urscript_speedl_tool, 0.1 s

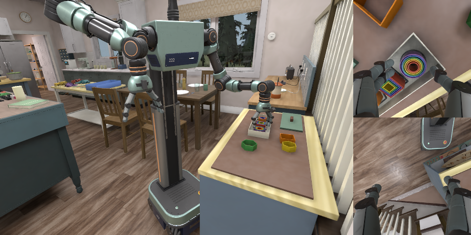R -138 225 639, 0 100 0, 82 0 57, 126, tips 0 -75 146, 12 74 147, -12 74 147. L 498 459 993, 1 100 0, -97 1 -24, 74, tips 0 46 145, 12 -45 147, -12 -45 147. Base. Camera 534, -2 36 93, 100 5 0

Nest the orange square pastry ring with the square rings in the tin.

speedl(in_tool([0.000, 0.000, 0.000, 0.00, 0.00, 0.00]), a=5) # right
rq_move(0) # right
set_thumb([0.000, 0.000, 0.000]) # right
set_index([0.000, 0.000, 0.000]) # right
set_middle([0.000, 0.000, 0.000]) # right
speedl(in_tool([0.117, -0.084, -0.020, -0.02, -0.01, 0.69]), a=5) # left
rq_move(103) # left
set_thumb([0.000, 0.000, 0.000]) # left
set_index([0.000, 0.000, 0.000]) # left
set_middle([0.000, 0.000, 0.000]) # left
set_base([0.000, 0.000, 0.00])
